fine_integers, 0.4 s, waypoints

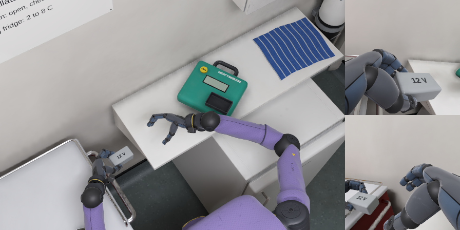R 595 -102 1077, 1 80 -60, 99 9 14, 70, tips 17 -3 106, 26 83 106, 7 83 106. L 607 82 1021, 8 -81 -58, -100 -9 -1, 40, tips 16 -10 106, 26 -66 107, 7 -66 107. Camera -53 322 2676, 38 -28 -88, -55 -83 3
59480,-10219,107699,-15447,-18219,-9199,7024,1664,-270,10554,2632,8314,10644,718,8314,10644,60663,8200,102101,17298,-15974,9008,4013,1625,-1036,10568,2632,-6609,10662,718,-6611,10662

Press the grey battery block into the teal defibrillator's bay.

59553,-6818,105866,-15375,-18361,-9138,7006,1685,-249,10513,2632,8328,10618,718,8329,10618,60085,3454,102464,16454,-16544,8700,2486,1939,-3333,10168,2632,-5107,10261,718,-5714,10463
